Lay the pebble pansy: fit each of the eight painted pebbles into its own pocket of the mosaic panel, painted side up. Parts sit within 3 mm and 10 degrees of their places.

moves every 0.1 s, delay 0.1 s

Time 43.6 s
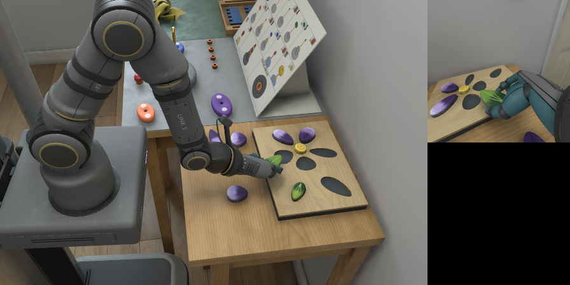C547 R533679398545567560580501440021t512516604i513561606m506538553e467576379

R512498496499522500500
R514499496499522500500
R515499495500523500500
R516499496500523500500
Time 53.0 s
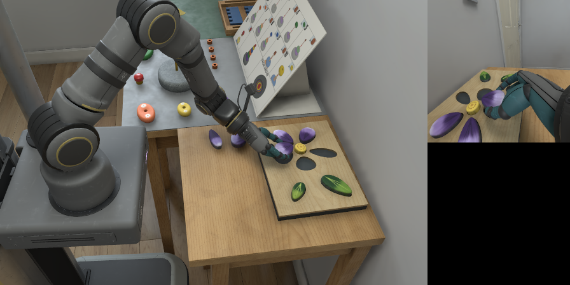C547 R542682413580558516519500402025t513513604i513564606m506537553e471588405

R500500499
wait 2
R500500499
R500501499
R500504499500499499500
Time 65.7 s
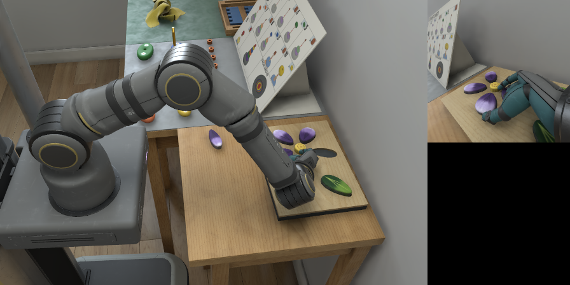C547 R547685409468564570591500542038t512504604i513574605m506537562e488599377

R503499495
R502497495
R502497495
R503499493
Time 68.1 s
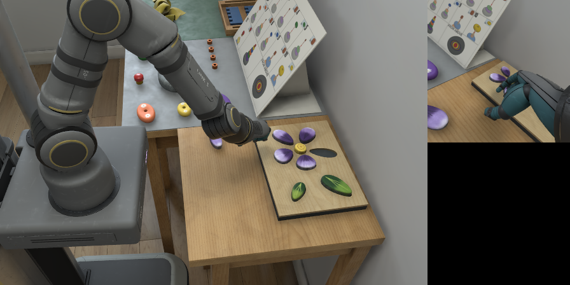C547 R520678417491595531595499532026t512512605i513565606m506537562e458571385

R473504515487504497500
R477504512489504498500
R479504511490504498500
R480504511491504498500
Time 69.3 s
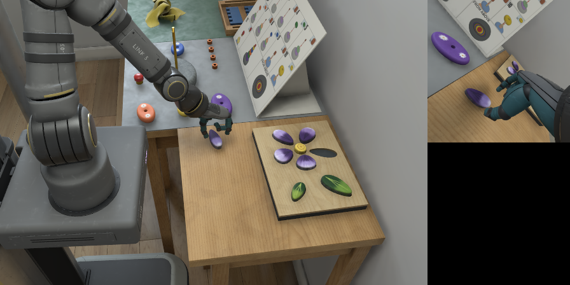C547 R501682427500600500598500520028t512511605i513566606m506537562e431572406

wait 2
R501500499
hold
R501500499
R501500499
hold
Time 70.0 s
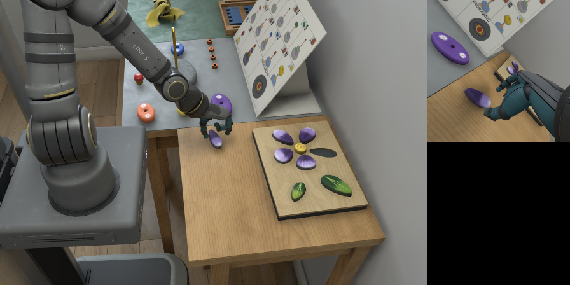C547 R501682427500600500598500520028t512511605i513566606m506537562e431572406

hold
R500503503
R499507506
R499511508
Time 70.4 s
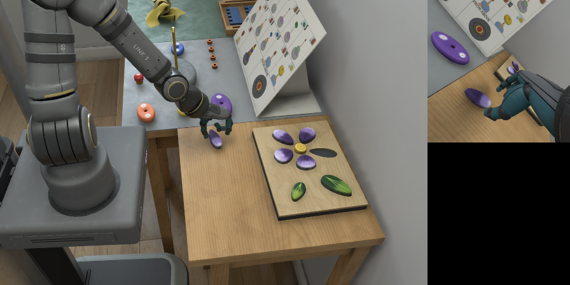C547 R501683428500600500598500520028t512511605i513566606m506537562e431573407

R499512508
R499512507
R499512504t500503500i500497500
R500511502t500505500i500495500
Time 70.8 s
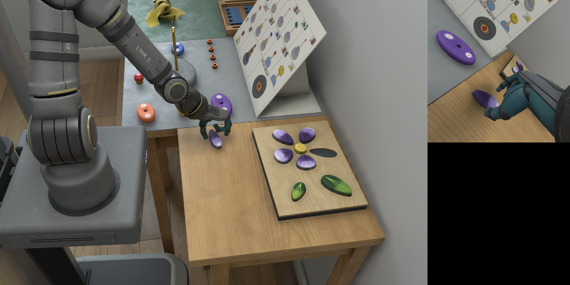C547 R500687431500600500598500520028t512511605i513566606m506537562e433575412

R500510501t500505500i500495500
R500506500t500505500i500494500
Rt500504500i500494500
R501500499t500504500i500494500
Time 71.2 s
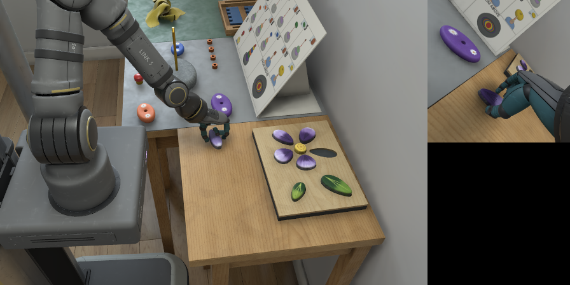C547 R500691432500600500598500520020t513516605i513561606m506537562e435578414

Rt500504500i500494500
Rt500501500i500498500
Rt500506499i500494498
Rt501511498i501490497m500500497
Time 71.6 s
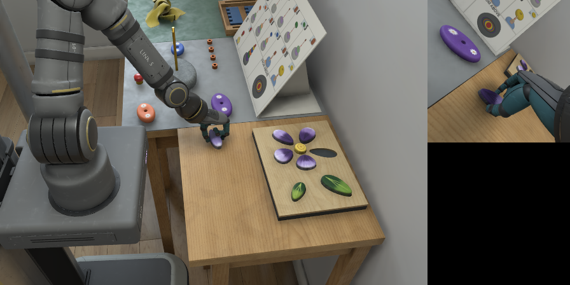C547 R500691432500600500598500520016t513518605i513556606m506537562e435578414

Rt501513497i502488496
hold
R502495499t501514497i502487497m500500497
R505486498501499500500
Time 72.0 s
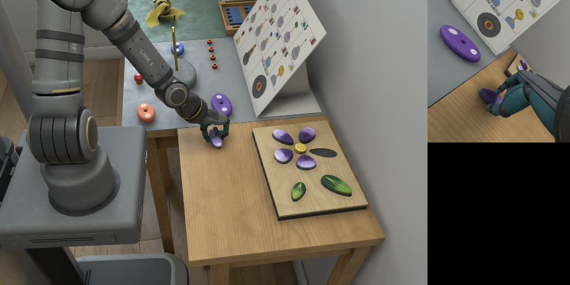C547 R500691432500600500598500520014t513520605i513555605m506537559e435578414

R510480497503496501500t501513497i501487496m500500497
R515479495507493502500
R520481493509492503500m500500498
R520484493511492503500
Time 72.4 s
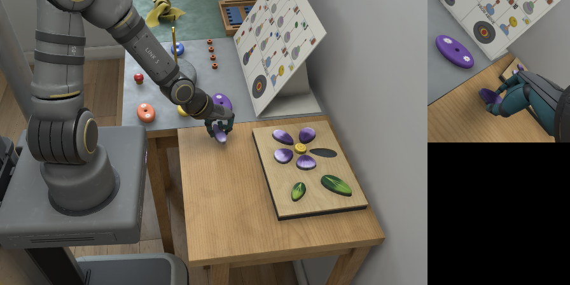C547 R504685431498600505597501526014t513520605i512555605m506537556e439573406

R519488494511493503500m500500498
R517491495511494503500
R517493495511494504500
R518493494512493505500e523503474
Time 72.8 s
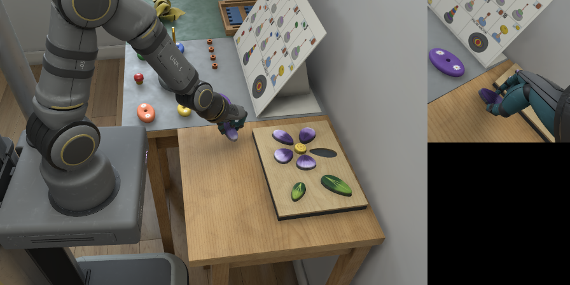C547 R511680429493598518594500534014t513520605i512555605m506537554e450570391

R519495493513492506500e525506476
R521495493515491507500
R523496492516491508500
R526496491516490508500
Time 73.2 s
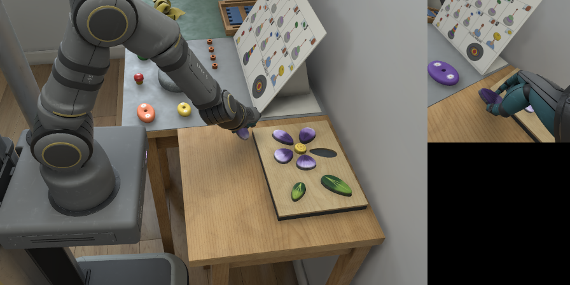C547 R517678428485594531590500543014t513520605i512555605m506537553e459572382

R528497491515488509500
R531497491514487509500
R536498491511485508500
R541498491507483505500
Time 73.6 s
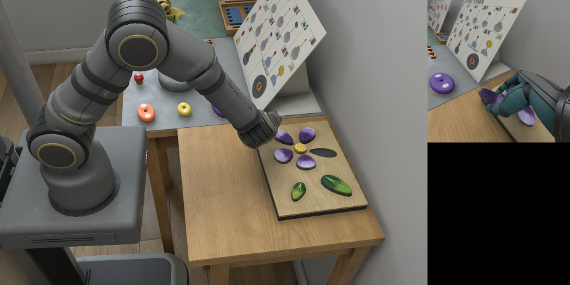C547 R528676426467582547582500557014t513520605i512555605m506537553e472579377

R542499491501482501500
R540498492496483496500
R535498494492485491500
R530498496490487487500
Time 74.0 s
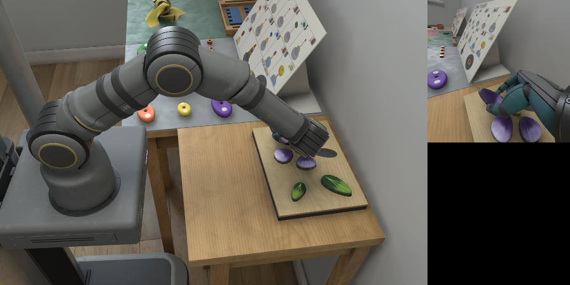C547 R543676422457582538567501575014t513520605i512555605m506537553e484592378

R526499497490489486500
R524499497490489485500t499513497m500501499
R522500497490490484500
R521500497491490483500
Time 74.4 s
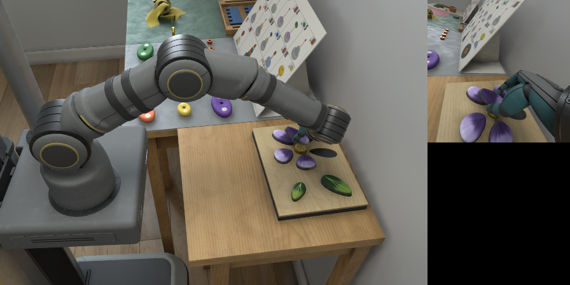C547 R553676420468592520554500584014t512520605i512555605m506538553e487598381

R521501496491490484500
R521503496492490484500
R521504496493490484500
R521506496494491486500t502513497
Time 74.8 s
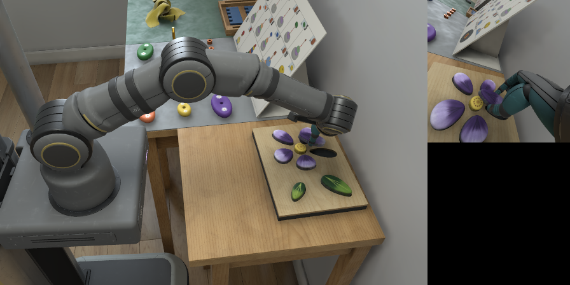C547 R562678419486599506543500591014t511520605i512555605m506538552e488600384

R519507496495491489500
R515510497497493493500
R510509497499495496500
R505505498500498498500
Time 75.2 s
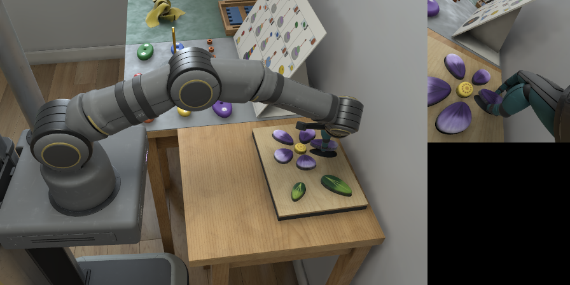C547 R569681417499600500533500595014t512520605i512555605m506538552e491606384

hold
hold
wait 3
R499499500
hold
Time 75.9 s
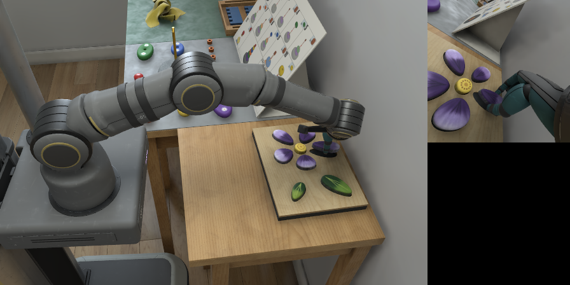C547 R570682417500600500532500595014t512520605i512555605m506538552e491608384

hold
hold
R499502499
R499505499
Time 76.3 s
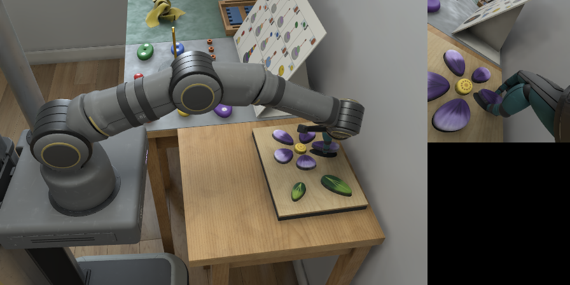C547 R569682417500600500532500595014t512520605i512555605m506538552e491607384

R499507499
R500507499
R500506499
R500505500t501510498i502490498
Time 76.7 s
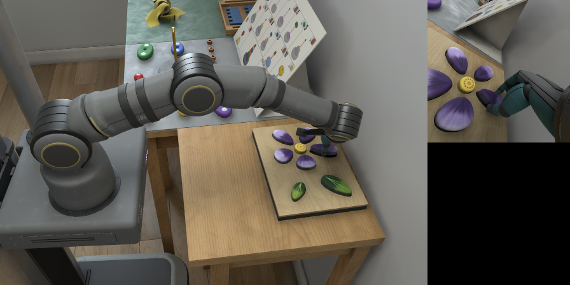C547 R569685417500600500532500595014t512520605i512555605m506538552e492608384

R500504500t500503499i500497499
R500503500t500499500i500501500
Rt500499500
Rt500498500i500501500
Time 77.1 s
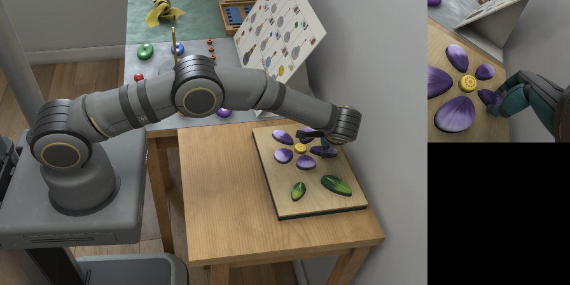C547 R569686417500600500532500595017t512518605i512557606m506538552e492609384

Rt500498500i500502500
Rt500495500i500507500m500500501
Ri500507500m500499505
Rt501498500
